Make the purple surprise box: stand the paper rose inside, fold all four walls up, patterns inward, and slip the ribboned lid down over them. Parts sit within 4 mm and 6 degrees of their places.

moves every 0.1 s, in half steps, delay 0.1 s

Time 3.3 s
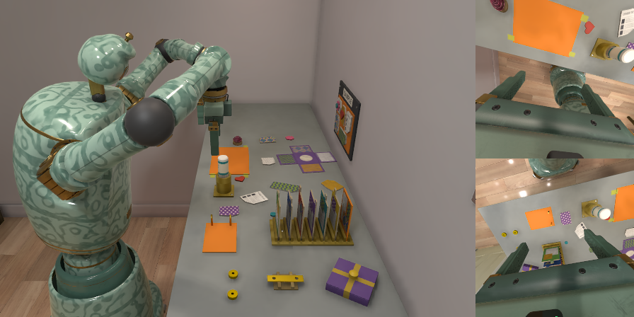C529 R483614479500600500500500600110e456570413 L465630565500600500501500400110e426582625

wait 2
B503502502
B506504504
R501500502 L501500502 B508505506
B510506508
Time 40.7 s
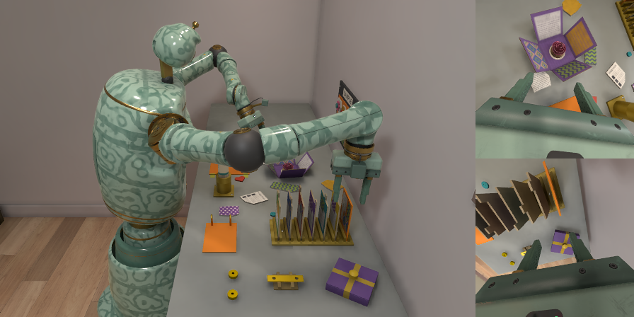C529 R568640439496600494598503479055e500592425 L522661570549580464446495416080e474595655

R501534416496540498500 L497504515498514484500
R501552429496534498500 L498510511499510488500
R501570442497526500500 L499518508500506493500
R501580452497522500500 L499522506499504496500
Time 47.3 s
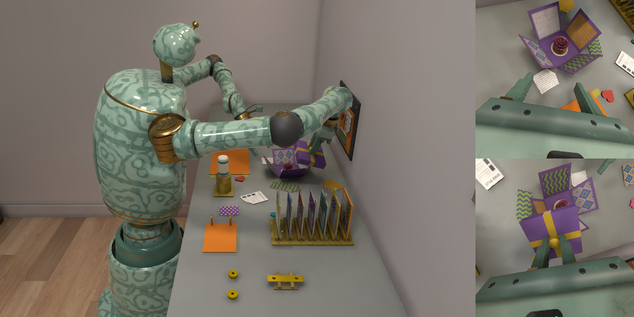C529 R562651539477594525499474597021e527600471 L522668573553574458438500421080e470606661

R498506511
R500502503502498499500
R500500500
hold
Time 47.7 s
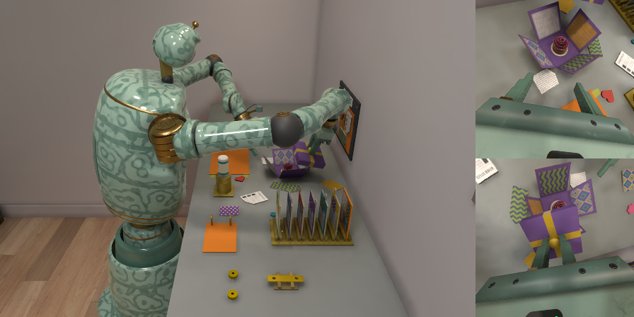C529 R562653541478594526496473596021e528601472 L522668573553574458438500421080e470606661

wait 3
R497504500498500501500 L504502495
R494512502 L510504490
R494520505497498500500 L518508484
R492524503496498498500 L521510479e526502478
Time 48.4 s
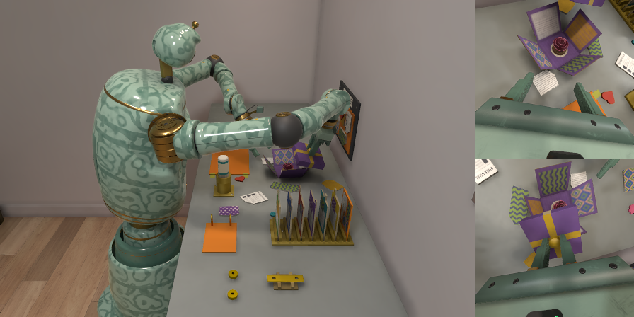C529 R562655541477594525496474596021e528602473 L523669572553574458438500421080e473607659

R492520503 L517508482e521502481
R492512503499500498500 L511504489e515504486
R489504508496500495500 L508502491500498497500e511502489
R486498511495500494500 L508500494e508500491
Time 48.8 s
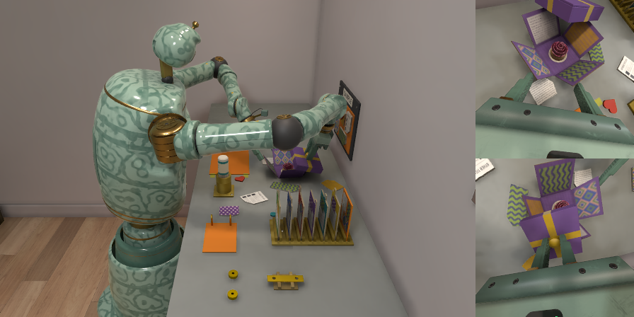C529 R560659542478595522495476597021e528603473 L527671568553574459439500421080e477607655

R483494511496500495500 L503498498500500500500e504500495
R484492509498500497500 L500498497
R483490511 L502496496
R480488513 L502496496
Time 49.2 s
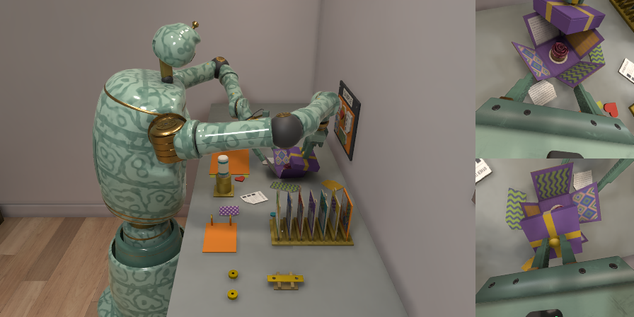C529 R557658545482596520494479598021e528601474 L528671567553574459439500421080e477607655

R478490514503500500500 L503496498
R478492514 L505496496
R480494513501500502500 L506496495
R481494512501500502500 L507496492
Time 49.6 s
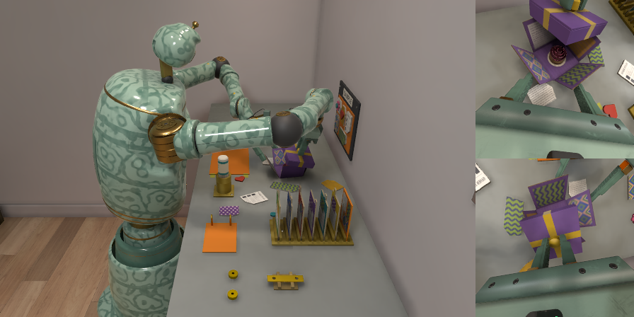C529 R553656548482596521494478597021e528601474 L529671566553574459439500421080e478606654

R481494512 L507498492
R483496511 L507498492
R484498509 L508498491
R486498508499500498500 L511498492
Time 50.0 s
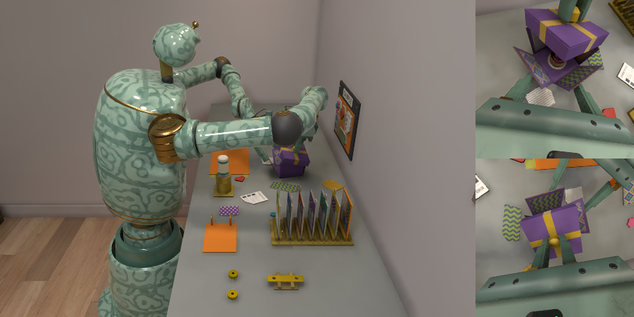C529 R549655551481596521495478597021e528600474 L531670565553574459439500421080e480606652

R489498506 L510498490
R492498503 L511498489
L511498489
R498498501 L510498490
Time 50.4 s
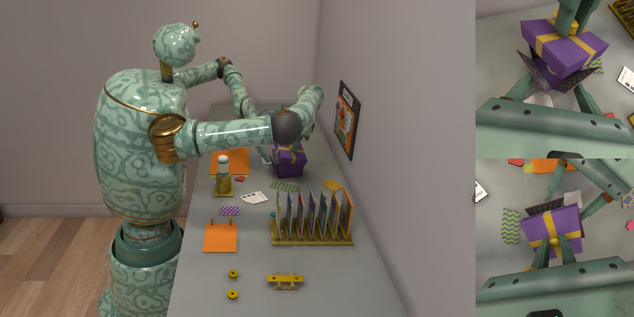C529 R547655552482596520494478597021e528600475 L534670563553574459439500421080e482606649

L508498494
hold
L500498497
hold
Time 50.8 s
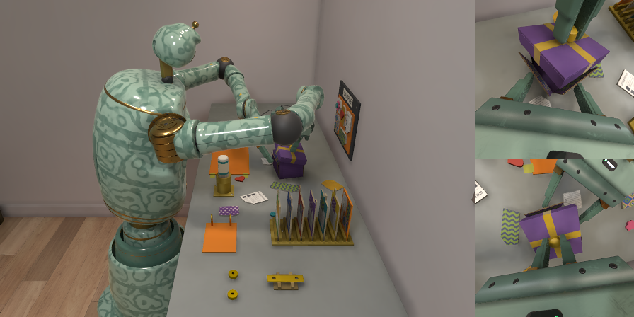C529 R547655552482596520494478597021e528600475 L535670562553574459439500421080e483606648

hold
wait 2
R499498498 L502498499
R498498497502498499500 L503498498500502500500
R498498497502496499500 L506498495
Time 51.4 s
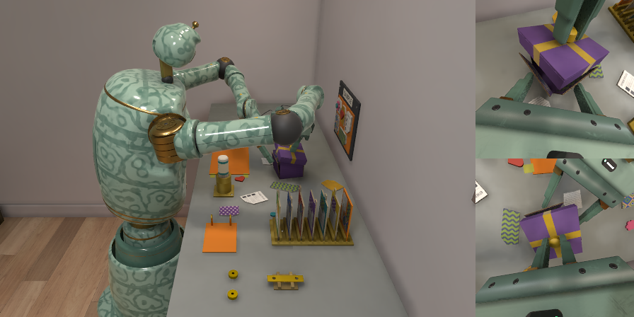C529 R547655552482596521494478597021e528600474 L536670561553574458438500421080e483606648

R498498497501494502500 L508500494500502500500
R496500498501494502500 L507500492500504500500
R496500498501496502500 L507498492
R498498497 L506498495499502498500
